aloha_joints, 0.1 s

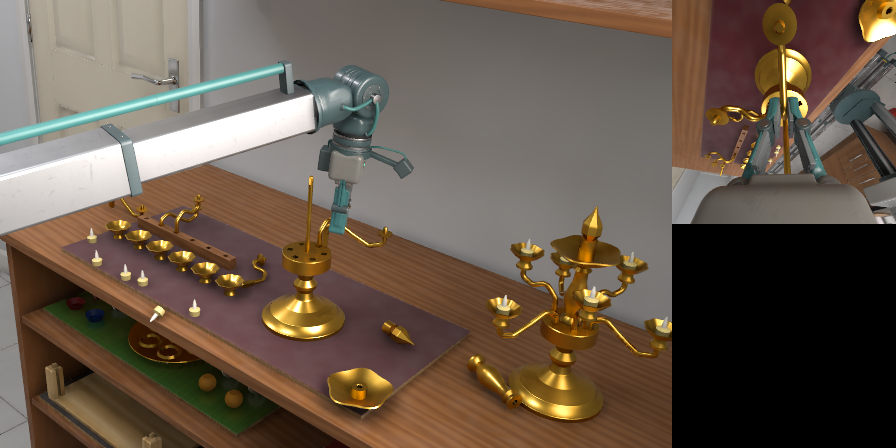R joints 16 99 262 262 2 -103 45, 973 -256 206, -6 5 -100, -87 -49 2, 7. Torso joints 615. Base. Camera 54 -962 721, 72 56 -41, 63 -77 7
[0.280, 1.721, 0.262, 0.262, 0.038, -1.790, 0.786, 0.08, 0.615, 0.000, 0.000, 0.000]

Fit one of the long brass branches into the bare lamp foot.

[0.280, 1.702, 0.261, 0.261, 0.037, -1.769, 0.785, 0.00, 0.615, 0.000, 0.000, 0.000]
